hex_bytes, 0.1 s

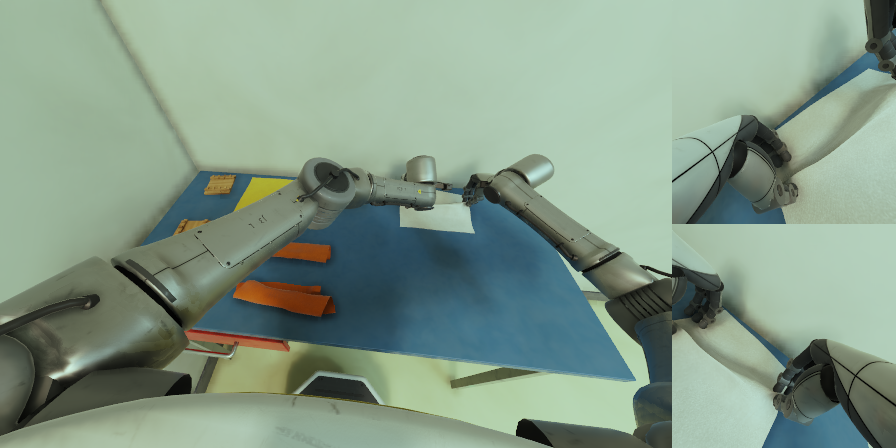R 460 551 556, 0 100 0, 5 0 100, 0, tips 18 45 132, 25 60 134, 6 61 134, -11 57 131. L 267 589 599, -1 100 -3, -19 -3 -98, 31, tips 15 -29 134, 25 -76 135, 6 -77 135, -12 -75 132. Base. Head 6 50. Camera 737, 0 77 64, 100 0 0

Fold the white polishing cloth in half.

800800800800800800FFF8008008008008008008008008008008008007FD80D802800800800D9E80A7F17F88008137FF80080A7F2800816800800800800800800
